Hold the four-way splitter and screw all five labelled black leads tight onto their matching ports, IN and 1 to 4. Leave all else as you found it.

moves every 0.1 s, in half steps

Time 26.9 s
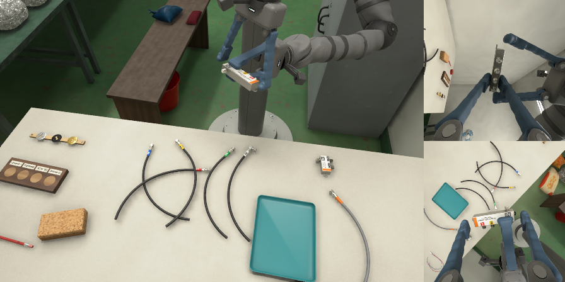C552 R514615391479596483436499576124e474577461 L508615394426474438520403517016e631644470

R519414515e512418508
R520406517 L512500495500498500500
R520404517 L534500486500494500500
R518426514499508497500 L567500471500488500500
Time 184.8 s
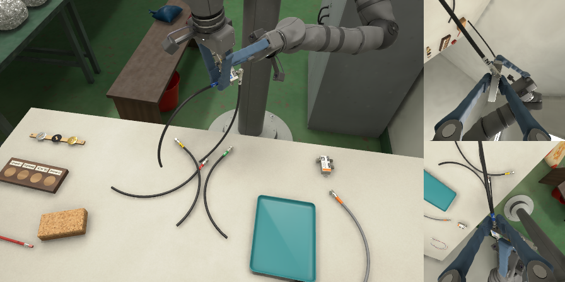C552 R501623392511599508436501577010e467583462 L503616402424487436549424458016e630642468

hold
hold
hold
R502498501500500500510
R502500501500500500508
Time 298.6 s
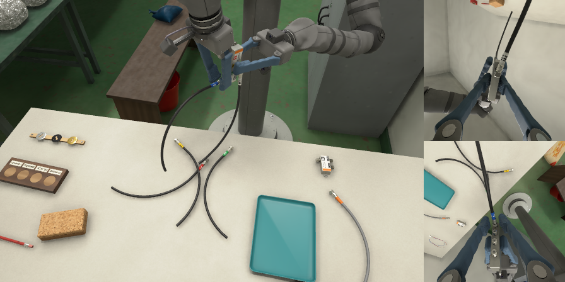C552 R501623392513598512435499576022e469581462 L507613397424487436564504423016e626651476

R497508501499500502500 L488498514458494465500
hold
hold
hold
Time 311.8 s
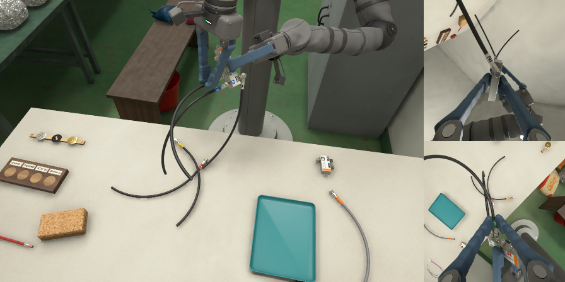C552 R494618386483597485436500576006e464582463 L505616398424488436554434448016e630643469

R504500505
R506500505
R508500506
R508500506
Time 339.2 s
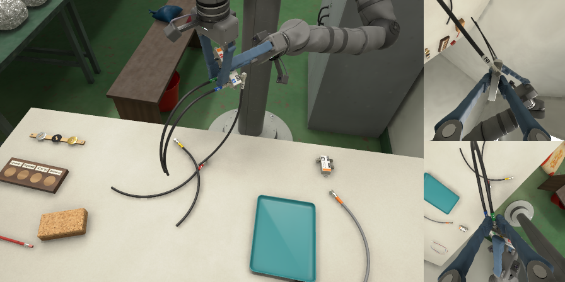C552 R501619391504600503436500577010e466580462 L504616398424487437548424457016e631641467

hold
hold
hold
hold
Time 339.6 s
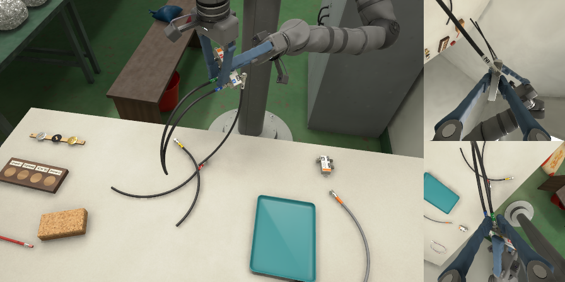C552 R501619391504600503435500576019e466580462 L505616398424488436548423457016e631641467

R500502500
hold
hold
L500494500511504513500
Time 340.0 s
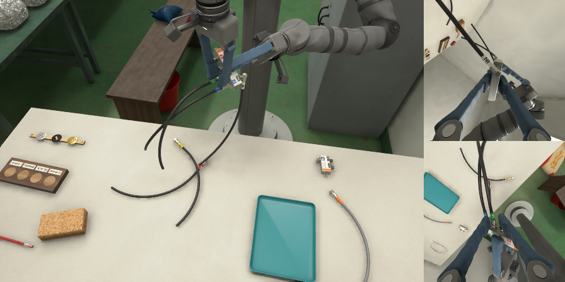C552 R501619391504600503435500576021e466580462 L504616398424488436548424457016e631641467

L504490497546510542500
R498502499 L508488493582514572500
L510490489609518594500
R500500500 L515496485622520604500
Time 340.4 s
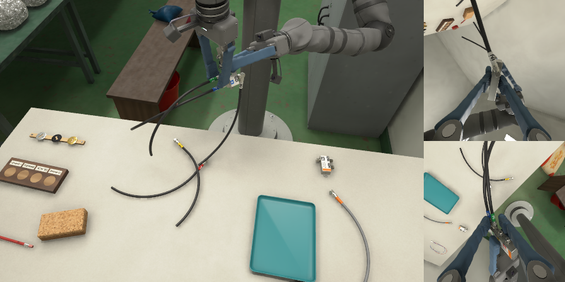C552 R500620391504600503435500576021e466580462 L505614397424487437562457434016e628646471

L515500483627520606500
L515504483628520609500
L513506484628520609500e448552552
L509508487614518597500
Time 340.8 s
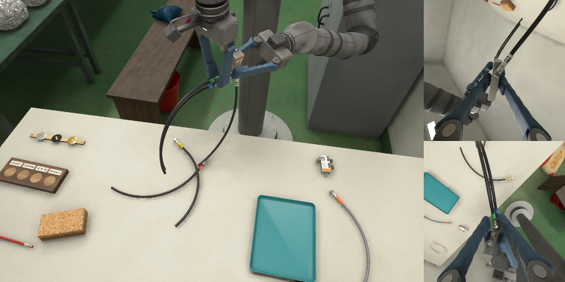C552 R500620391504600503435500576021e466580462 L507615395424487436554542427016e622655479

L507506490578512567500
hold
L501500498517502515500
hold
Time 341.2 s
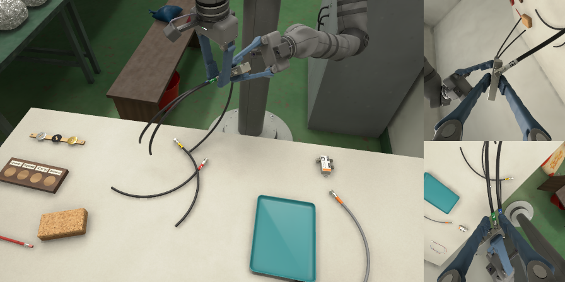C552 R500619391504600503435500576021e466580462 L508616394424488436534577445016e618658483

hold
hold
hold
R500504500500500500486
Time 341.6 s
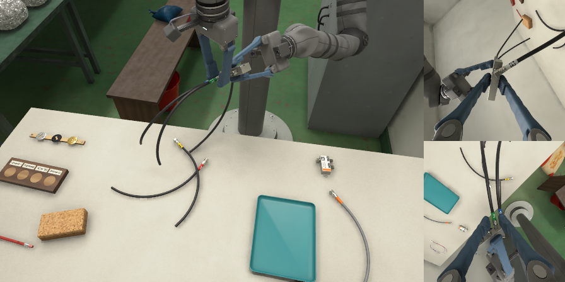C552 R500619391504600503435500576021e467580462 L508616394424488436533577446016e617658483

hold
hold
hold
hold
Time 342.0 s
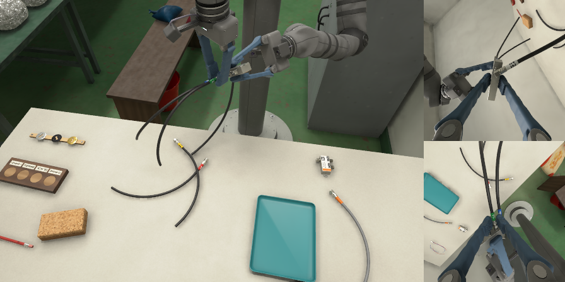C552 R500619391504600503435500576010e467580462 L508616394425488436533577446016e617658483

hold
R500500500500502500497
R500500500500502500497
R500500500500500500497
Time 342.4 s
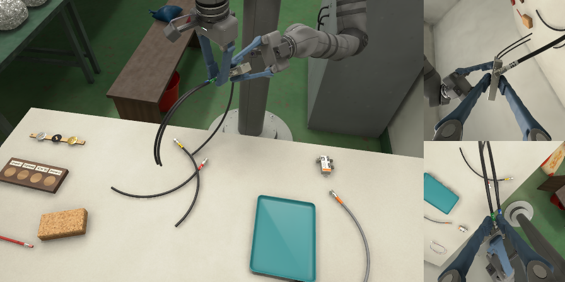C552 R500619391504600503436500576010e466580462 L508616394425487436533577446016e617658483

R502502501500500500497 L498496504476496481500
L495492509440490451500
L492490512405484422500
L490490515383482404500
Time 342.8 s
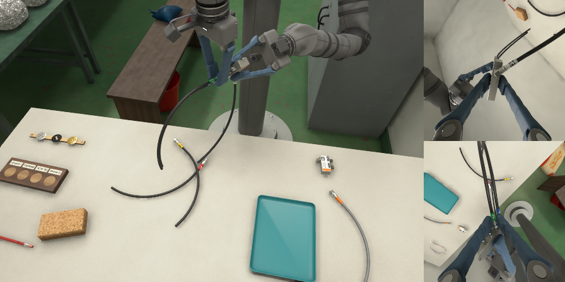C552 R500620391504600503435500576010e466580462 L508615394425487435548556433016e619657481

L487494516376482395500
L487498516373480394500
L485504515372480391500e549434444
R500500500 L486508513371480393500
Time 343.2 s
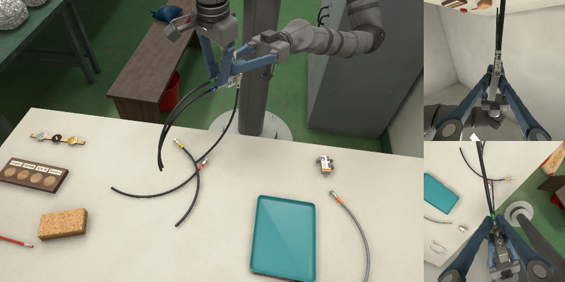C552 R500620391504600503436500577010e466580462 L506615397424487436565474429016e626649474

L491508509395484412500
L495506504431490442500
hold
hold
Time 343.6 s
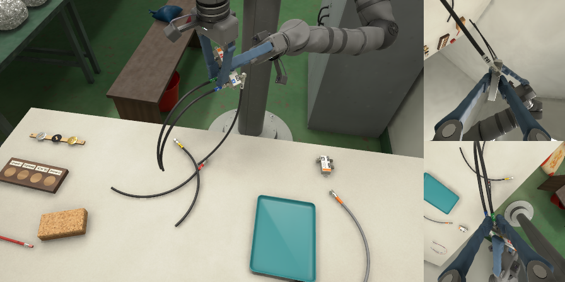C552 R501619391504600503436500577010e467580462 L504616398424487437549425456016e631642468

hold
L501498498
hold
hold
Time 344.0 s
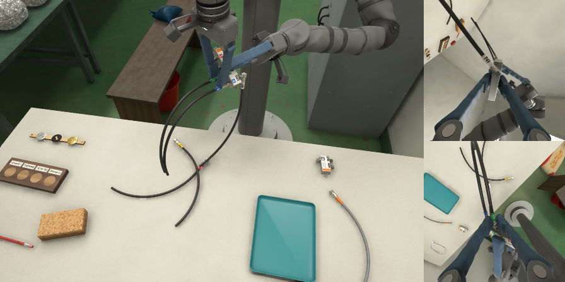C552 R501619391504600503436500577010e466580462 L504616398424487437548423458016e631641467

R499502502500500500511
hold
hold
hold
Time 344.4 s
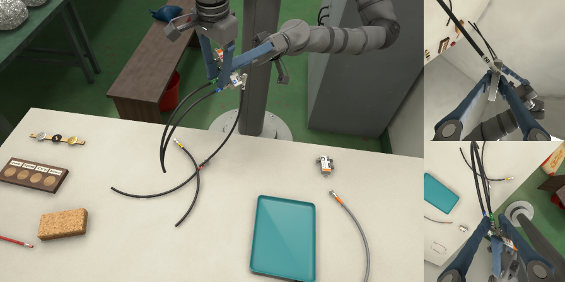C552 R500619391504600503436500577021e466580462 L505616398424488436548423458016e631641467

R500502500
hold
L499496502505502507500
L503492499536506534500
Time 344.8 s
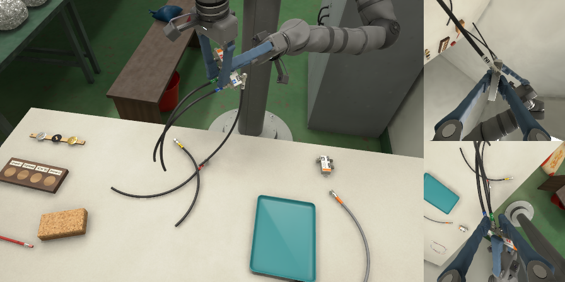C552 R500619391504600503436500577021e466580462 L504616398424488436548424457016e631641467

L505490494572512564500
R501502498 L509490491603518589500
L512492486619520602500
L515498483625520607500
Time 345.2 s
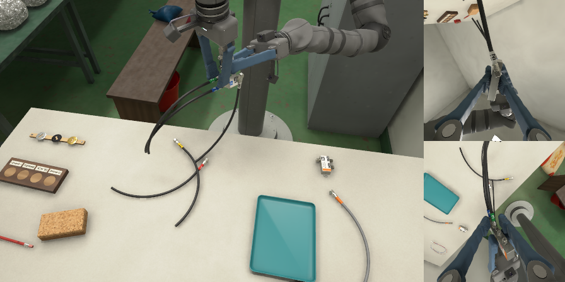C552 R500620391504600503436500577021e466580462 L505615397424487437564471429016e627648473

L515500483626520608500e456552550
L514506482626520608500e454550550
L513508484622520604500
L508508488590514578500
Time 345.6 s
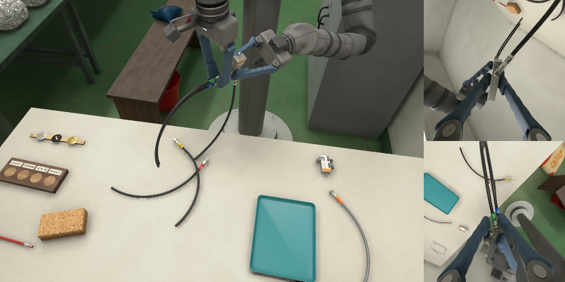C552 R500620391504600503436500577021e466580462 L508615394424487436549554432016e621656480

hold
hold
hold
hold
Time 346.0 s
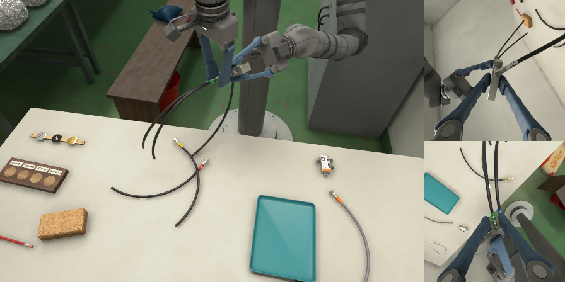C552 R500619391504600503436500577021e466580462 L508616394425487435534577446016e617658483

hold
hold
hold
R500502500500500500486
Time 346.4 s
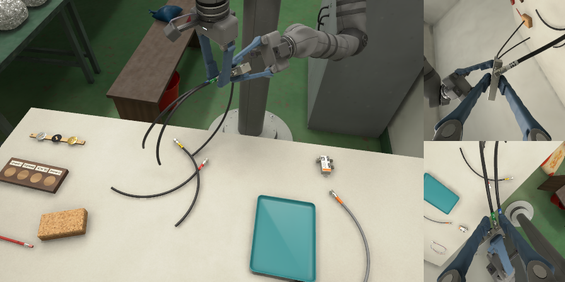C552 R500619391504600503436500577021e466580462 L508616394425487435534577446016e617659483

hold
hold
hold
hold
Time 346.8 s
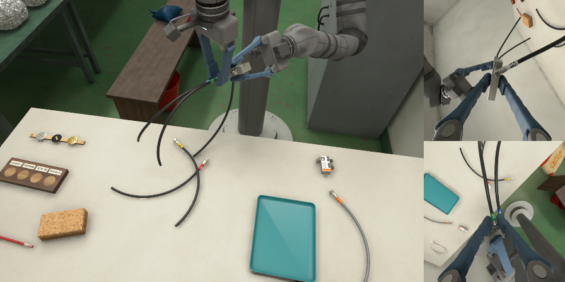C552 R500619391504600503436500577011e466580462 L508616394425487435534577446016e617659483

L499500502
hold
R500502500500500500497
R500502500500500500497 L498498504488500489500
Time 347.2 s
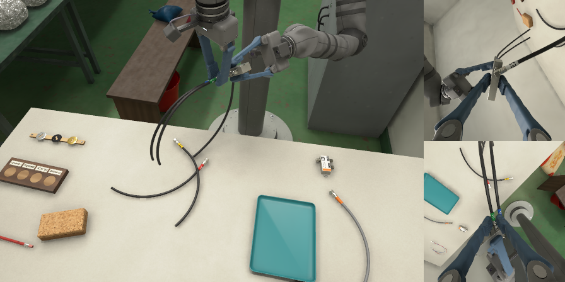C552 R500619391504600503436500577010e466580462 L508616394425487435534577446016e617659483

R500500500500500500497 L496494507453494460500
R502500501500500500497 L492490512417488430500
L490490515390482407500
L487494516378480396500
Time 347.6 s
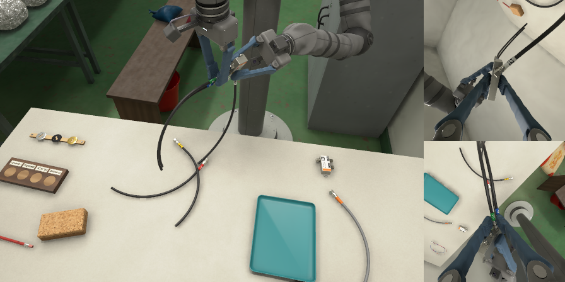C552 R500620391504600503436500576010e466580462 L507615395425487435554544428016e621655479

R502500501501500498497 L487498516373480394500
R500500500501500498497 L487502516372482391500
L488508514372480391500e550430443
R500500500 L490508511386482403500e542432445
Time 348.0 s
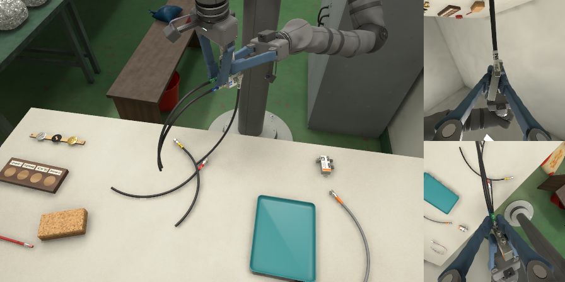C552 R500620391504600504436500577010e466580462 L505615398424487436563459434016e627647472

L495506506419488434500e528450463
Le515470479
hold
L501498498
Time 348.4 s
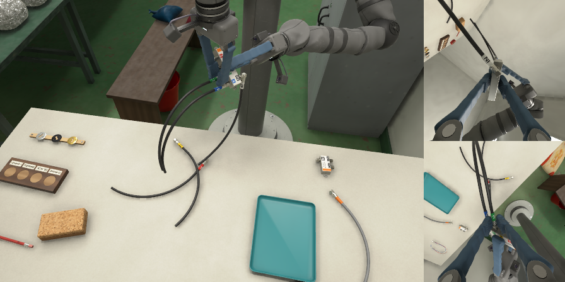C552 R501619391505600503436500577010e466580462 L504616399424487437549424457016e631641467

hold
hold
hold
R500502500500500500511
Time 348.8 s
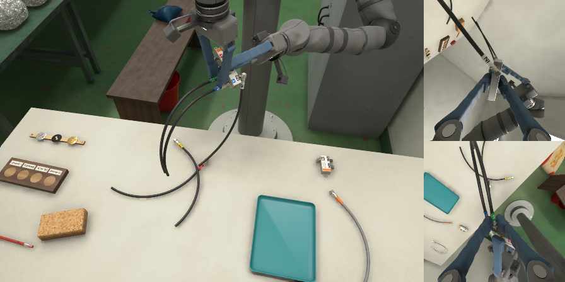C552 R500619391505600503436500577010e466580462 L504616399423487437548423457016e631641467

hold
hold
L501498498
hold
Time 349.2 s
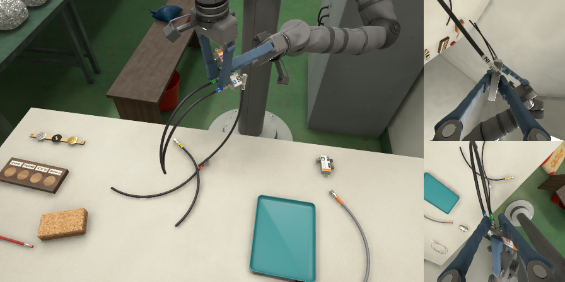C552 R500619391505600503436501577021e466580462 L505616398424487436548423457016e631641467

hold
R500502500
hold
L499496502499500502500
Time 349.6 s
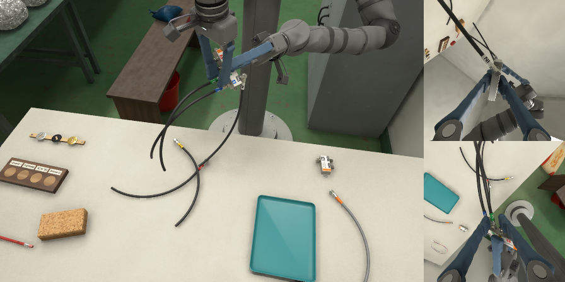C552 R500619391505600503436501577021e466580462 L504616398424487436548424457016e631641467

L502494501525504522500
L505490496562510554500
R500502500 L509488491595516583500
L511492488615520600500
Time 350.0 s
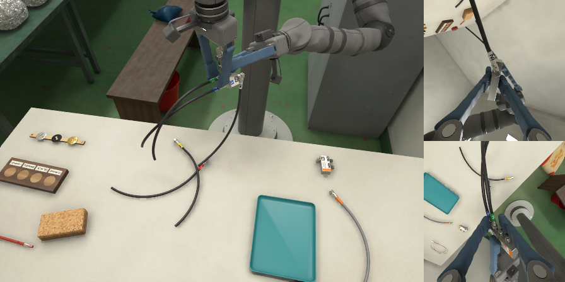C552 R500620391505600503436500577021e466580462 L505615397424487436562455435016e629645470

L515498483623520606500
L515500483626520608500
L515504483628520609500
L513508484626520608500
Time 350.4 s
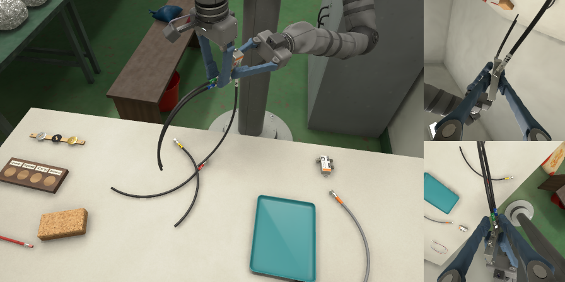C552 R500620391505600503436500577021e466580462 L507615395424487436555540427016e623654478

L508510488602516586500
L505506494564510555500
hold
hold
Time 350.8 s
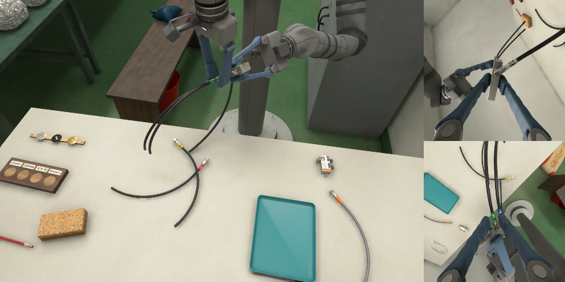C552 R500619391505600503436500577021e466580462 L508616394425487435534577445016e617659483

L500498500
hold
hold
hold
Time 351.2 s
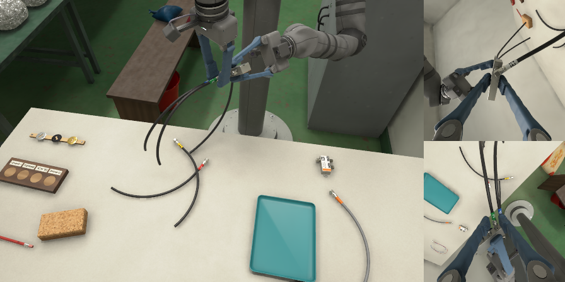C552 R500619391505600503436500577021e466580462 L508616394425487435533577446016e616659483

R500502500500500500486
hold
hold
hold
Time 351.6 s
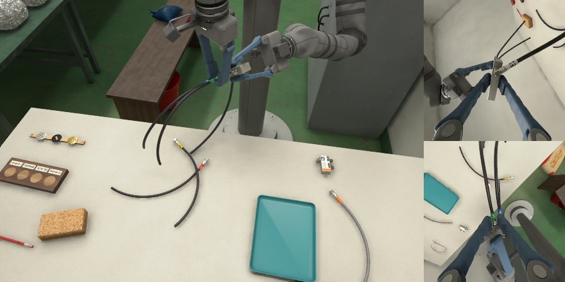C552 R500619391504600503436500577012e466580462 L508616394425487435533577446016e617659483

hold
hold
hold
R500502500500500500495
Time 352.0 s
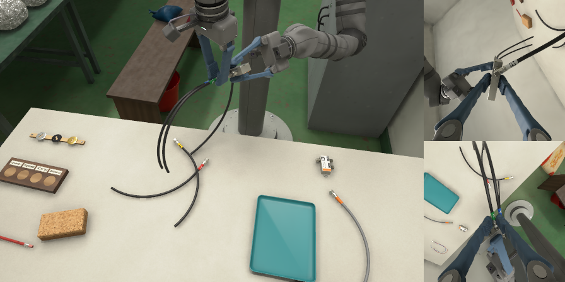C552 R500619391505600503436500577010e466580462 L508616394425488435534577446016e617659483

R500502500499500502504 L499496502493500496500
L497492505464494470500
L493490510426488439500
R500504500500500500500 L491488513396484415500e549456453
